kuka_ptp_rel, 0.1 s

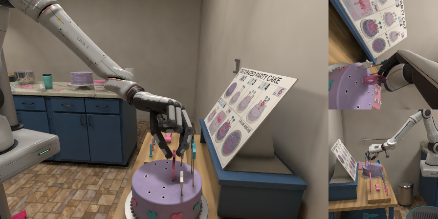R joints -25 17 118 -119 45 84, 698 112 1046, 38 -49 -78, 92 21 32, 10, tips 21 49 177, 34 79 178, 9 83 179, -14 58 87, -31 56 79. Torso joints 571. Camera 827 -350 1306, -32 91 -28, 94 33 2

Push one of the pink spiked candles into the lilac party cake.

GRIP(18.9)
SET_thumb({thumb_x -0.2, thumb_y 0.9, thumb_z 0.0})
SET_index({index_x -0.1, index_y 1.0, index_z 0.0})
SET_ring({ring_x 0.0, ring_y 0.0, ring_z 1.0})
SET_little({little_x 0.4, little_y -0.5, little_z 1.1})
